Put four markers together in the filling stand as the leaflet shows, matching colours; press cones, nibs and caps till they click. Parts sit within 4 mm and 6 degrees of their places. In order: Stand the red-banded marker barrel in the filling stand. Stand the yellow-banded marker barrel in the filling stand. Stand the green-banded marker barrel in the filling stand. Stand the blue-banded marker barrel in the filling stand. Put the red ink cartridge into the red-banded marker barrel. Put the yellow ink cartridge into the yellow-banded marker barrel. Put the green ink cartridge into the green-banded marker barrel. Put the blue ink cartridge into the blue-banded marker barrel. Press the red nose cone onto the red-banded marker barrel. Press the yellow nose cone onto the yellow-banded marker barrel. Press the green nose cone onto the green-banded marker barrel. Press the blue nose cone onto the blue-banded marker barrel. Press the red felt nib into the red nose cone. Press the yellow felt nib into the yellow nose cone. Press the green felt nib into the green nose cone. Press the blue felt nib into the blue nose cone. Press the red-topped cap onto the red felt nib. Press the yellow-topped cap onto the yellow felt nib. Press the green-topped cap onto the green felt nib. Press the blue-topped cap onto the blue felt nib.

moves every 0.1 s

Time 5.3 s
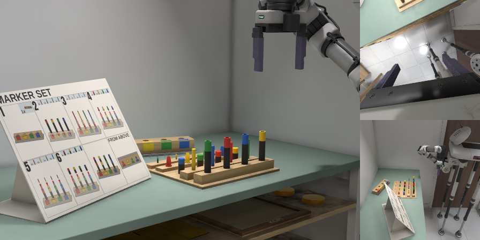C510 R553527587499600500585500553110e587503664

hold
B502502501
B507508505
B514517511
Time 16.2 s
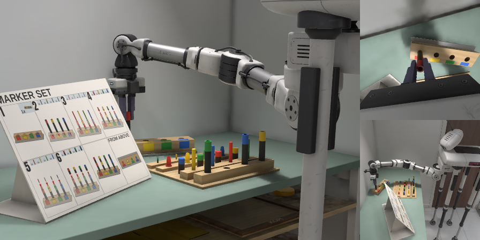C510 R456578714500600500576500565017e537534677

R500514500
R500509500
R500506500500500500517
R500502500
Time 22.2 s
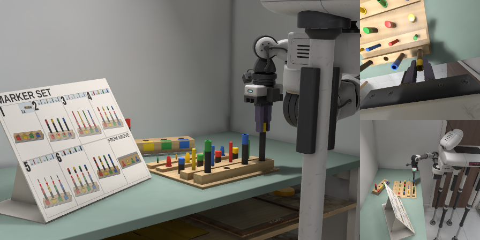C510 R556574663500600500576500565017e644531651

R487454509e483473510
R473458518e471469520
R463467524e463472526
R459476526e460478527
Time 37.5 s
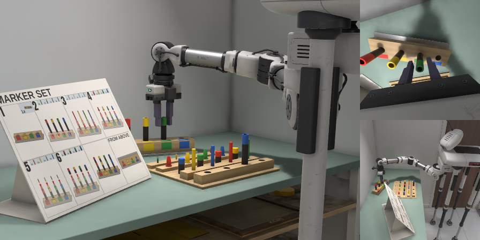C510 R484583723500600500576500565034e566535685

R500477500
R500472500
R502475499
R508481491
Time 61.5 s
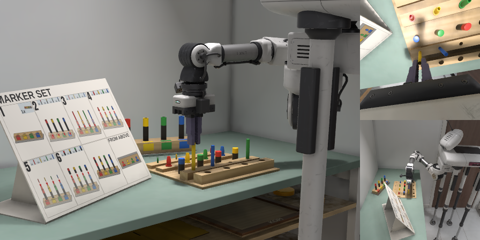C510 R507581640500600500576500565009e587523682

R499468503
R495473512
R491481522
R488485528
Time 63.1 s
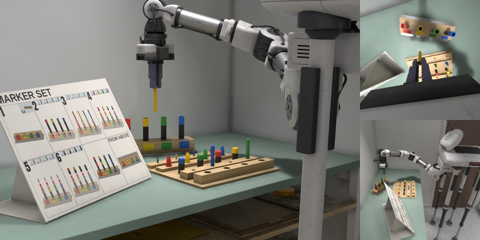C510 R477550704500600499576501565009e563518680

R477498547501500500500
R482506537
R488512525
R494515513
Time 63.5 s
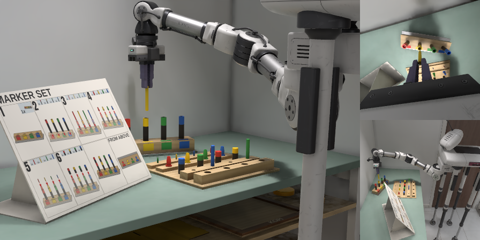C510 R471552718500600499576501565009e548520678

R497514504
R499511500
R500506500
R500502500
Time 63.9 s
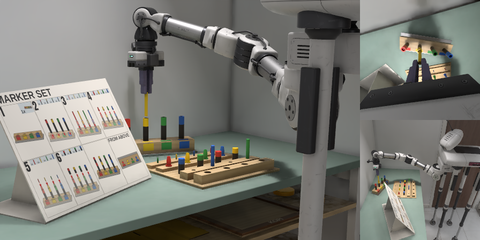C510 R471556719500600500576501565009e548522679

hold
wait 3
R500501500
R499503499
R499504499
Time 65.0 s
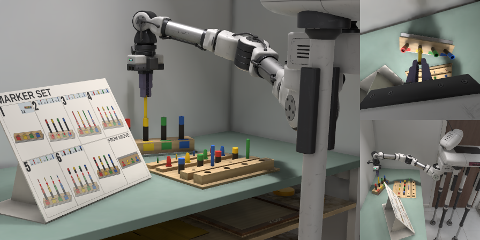C510 R470559718500600500576500565009e549524679

hold
hold
R500509500
R500519500
R500526500
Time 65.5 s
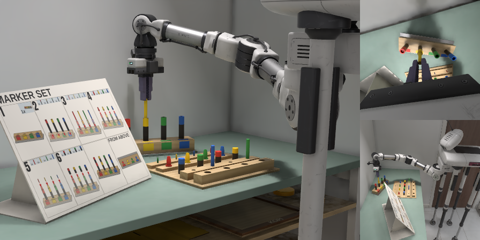C510 R470562718500600500576500565009e550526680

R500527500
R500525499
R500520500
R500514500
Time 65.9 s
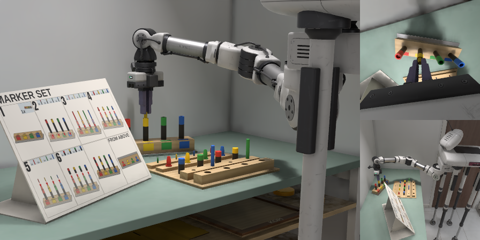C510 R470572718500600500576500565009e552530682

R500508500500500500515
hold
R500500500
hold
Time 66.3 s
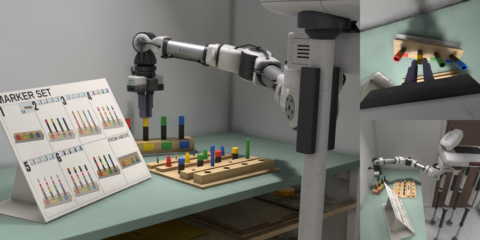C510 R470575718500600500576500565022e552531682

R500499500
hold
hold
hold
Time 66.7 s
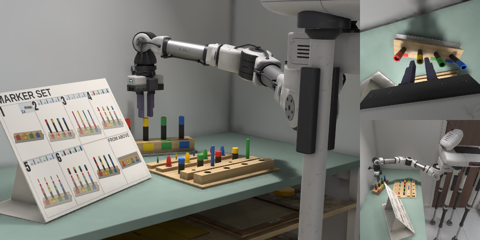C510 R470575718500600500576501565024e552531682

hold
R500492500
R503484499
R516481491
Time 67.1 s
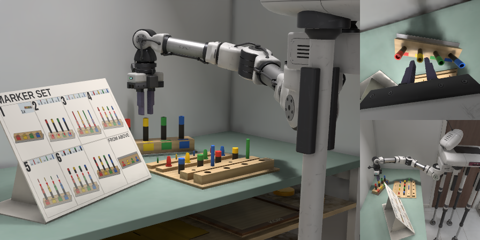C510 R470573718500600500576501565024e552530682

R531484482
R543488476
R548492473
R549496471
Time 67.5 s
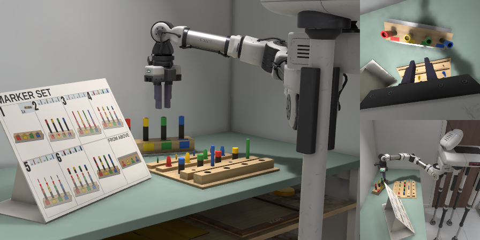C510 R487567709500600500576500565024e572526684

R549498471
R550500471
R550501471
R550503471
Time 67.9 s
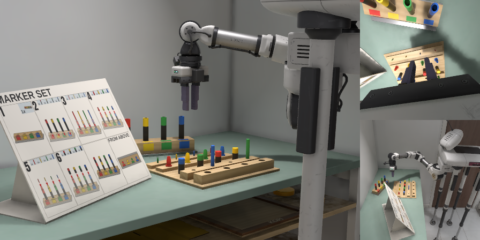C510 R508567697500600500576500565024e595526681

R550504471500500500500e552501483
R550505471
R549507470
R549510471e549507474
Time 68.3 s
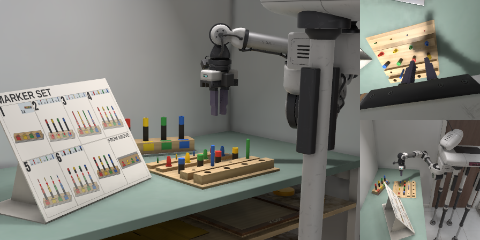C510 R528569684499600501576500565024e617528673

R547512472e548496467
R540515477e541496468
R529518482e531504476
R515519490
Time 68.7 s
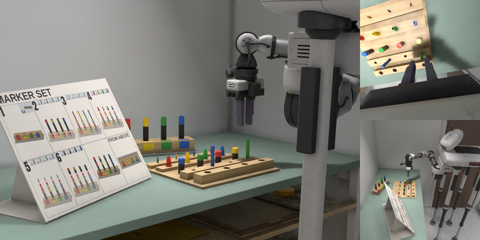C510 R545575674500600500576500565024e634528661

R505516497
R501511500
R500506500
hold
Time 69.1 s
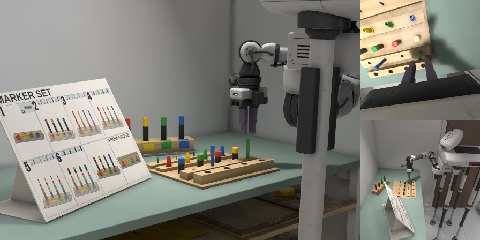C510 R547580674500600500576500565024e636531660

hold
hold
R500506500
R500511500
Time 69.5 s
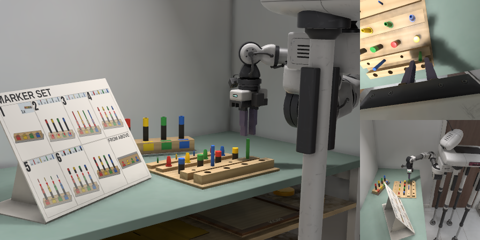C510 R547581674500600500576500565024e636531660

R500511500
R501508500
R501505500
R500503500500500500484
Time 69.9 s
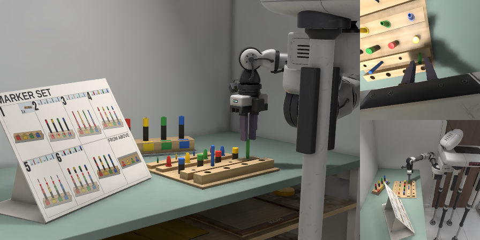C510 R547585674500600500576500565024e636533660

R499502500
R500502500
R500501500
hold
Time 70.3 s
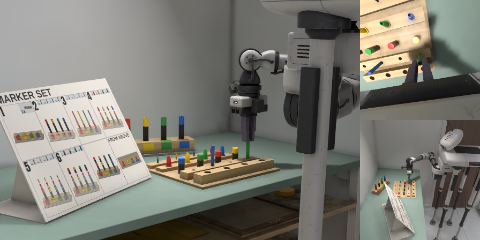C510 R547586674500600500576500565010e636534660

hold
hold
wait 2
R500490500
R500479500
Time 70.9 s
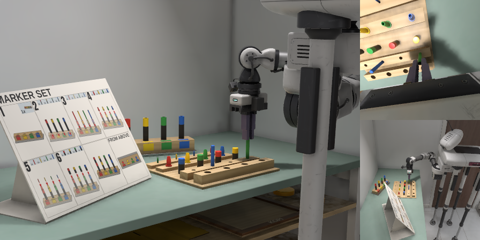C510 R547584674500600500576500565009e636533660

R500470500
R499468501
R492473507
R483480514
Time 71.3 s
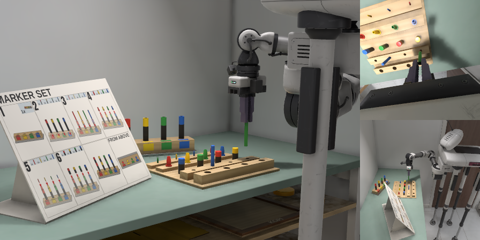C510 R544571676500600500576500565009e634527661

R479485517
R478485518
R472482522e471486516
R466480527e464484518
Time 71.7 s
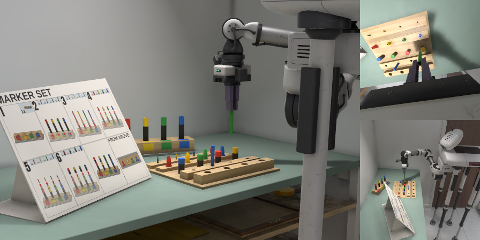C510 R533564684500600499576500565009e623522668

R462481531e459486519
R461482532
R461483531
R460485531
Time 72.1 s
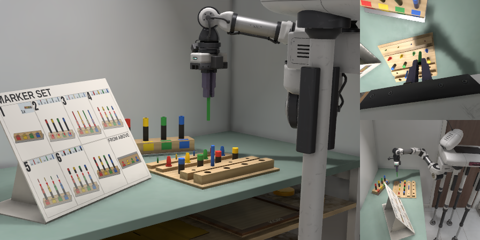C510 R517556698500600499576500565009e605517675

R460487532500500500500
R460488533
R459490533
R459492533
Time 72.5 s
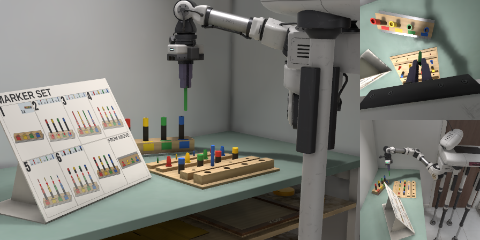C510 R499551711500600499576501565009e584516680

R460496532
R463500530
R472507523
R483513514
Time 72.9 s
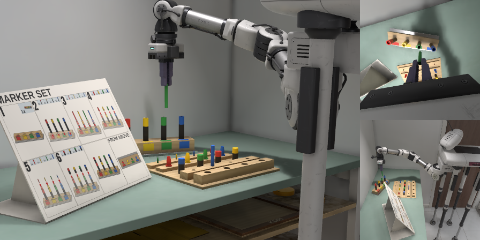C510 R486550721500600499576501565009e563517680

R493515507
R498514503
R500510501
R500506500
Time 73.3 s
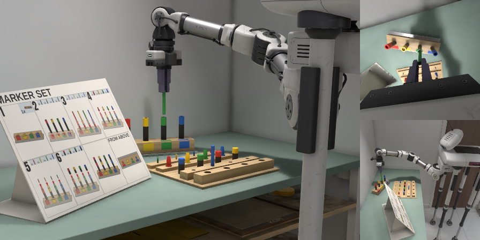C510 R485556723500600500576500565009e561520681

hold
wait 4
R500501500
R499503500
R499505499
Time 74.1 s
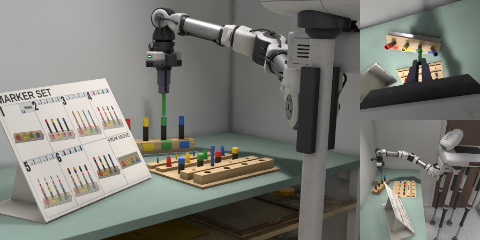C510 R485557723500600500576500565009e561521681

R499506499
R500506500
R501504500
hold
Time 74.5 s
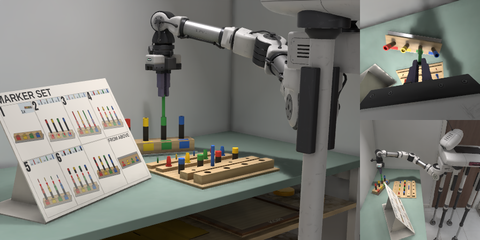C510 R484559723500600500576500565009e562522682

R500500500
hold
hold
R500509500
R500519500
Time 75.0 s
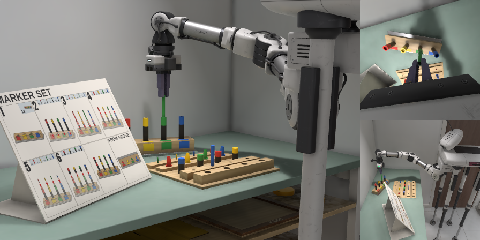C510 R484561723500600500576500565009e562522682

R500526500
R500527500
R500524500
R500520500
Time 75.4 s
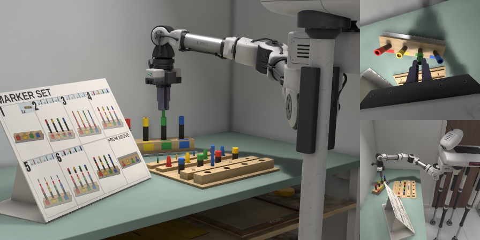C510 R484570723500600500576500565009e564527684

R500514500
R500507500500500500515
hold
hold
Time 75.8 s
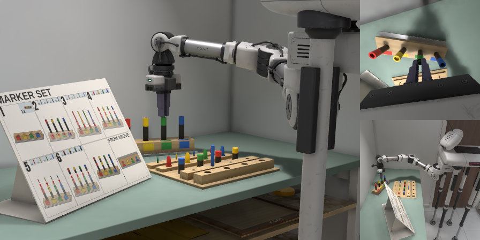C510 R484575723500600500576500565009e565529684

hold
hold
hold
hold
hold
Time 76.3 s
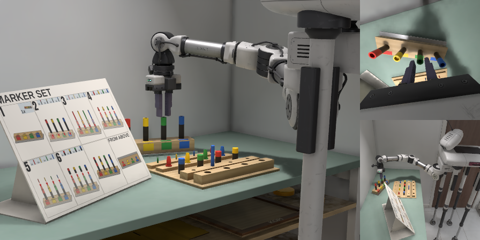C510 R484575723500600500576500565024e565529684

R500492500
R501484498
R507481486
R514484472
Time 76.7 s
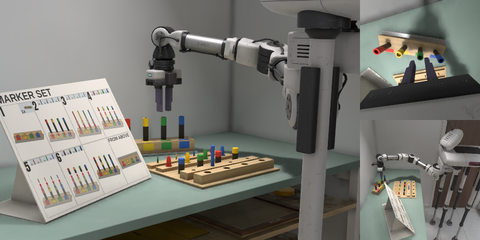C510 R485570721500600500576500565024e567527684

R520488461e535486497
R523492455
R524495452
R524498452
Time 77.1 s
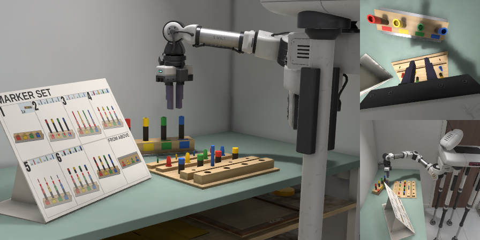C510 R493567705500600500576500565024e582522682

R524500452
R524501452
R524502451
R524504451500500500500
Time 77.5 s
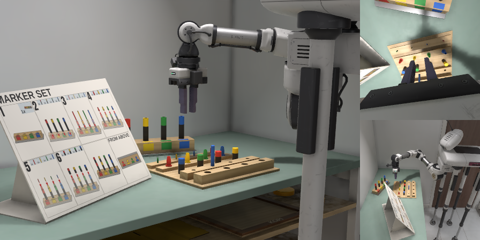C510 R505567682500600500576500565024e595520679

R524506451
R524508452
R523510453e520497492
R522513455
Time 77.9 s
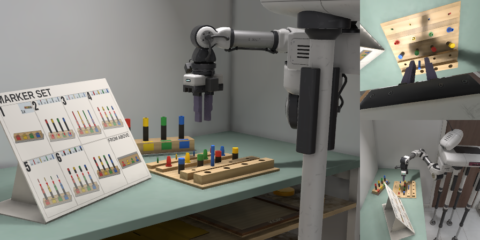C510 R515570662500600501576500565024e604519676

R517516464
R512519475
R506518487
R502515496
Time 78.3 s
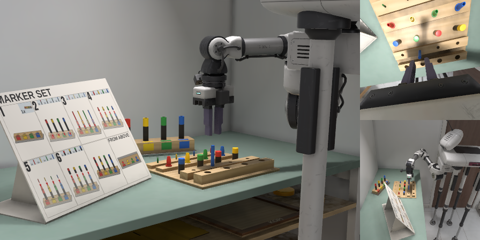C510 R520578651500600500576500565024e608520675

R499509500
R499505500
R500502500
hold
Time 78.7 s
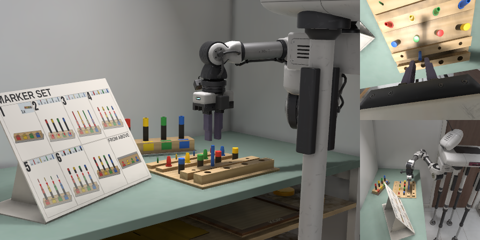C510 R520580651500600500576500565024e607521676

hold
R500506500
R500511499
R499512499
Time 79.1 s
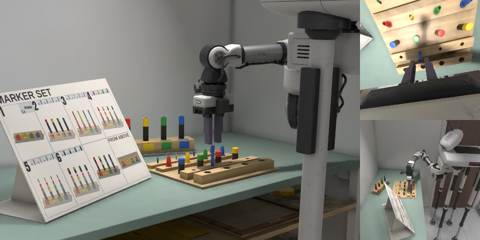C510 R520583651500600500576500565024e607522676

R499509500
R500505501
R500503500500500500484
R500502500
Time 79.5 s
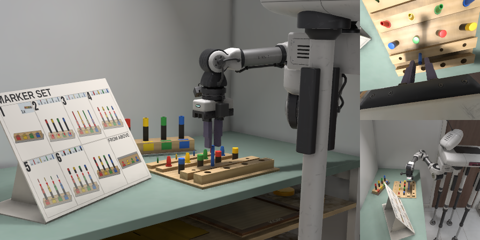C510 R520586651500600500576500565023e607523677

R500502500
hold
hold
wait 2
R500490500
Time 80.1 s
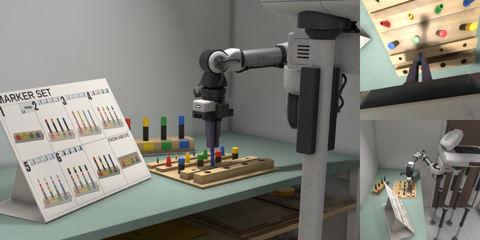C510 R520586651500600500576500565009e607524677

R500479500
R501470500
R500468502
R497473511e501489496
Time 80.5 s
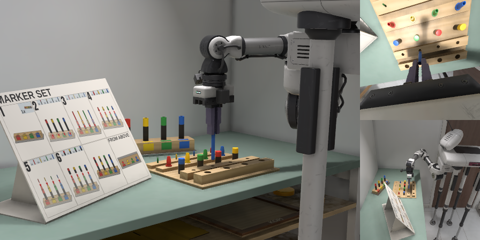C510 R520575651500600500576500565009e608520675

R494481521e499493498
R493485526
R493485529
R490482535
